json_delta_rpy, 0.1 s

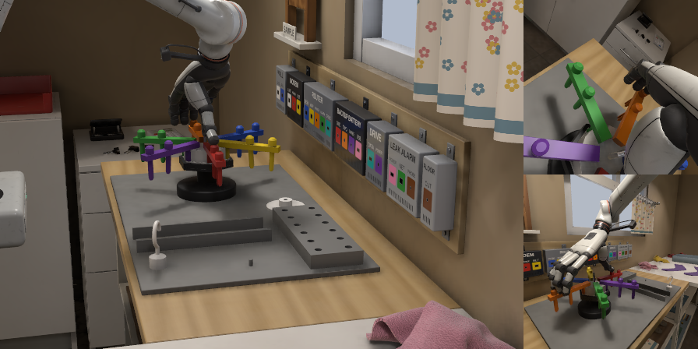R 550 55 127, 2 -4 -100, -16 99 -4, 136, tips 21 -53 149, 29 184 148, 6 185 148, -18 188 141, -45 180 115. Base. Camera 243 -1760 583, 23 93 -28, 97 -24 0

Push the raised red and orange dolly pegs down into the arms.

{"arm": {"position": {"x": 0.0, "y": 0.0, "z": 3.9}}}
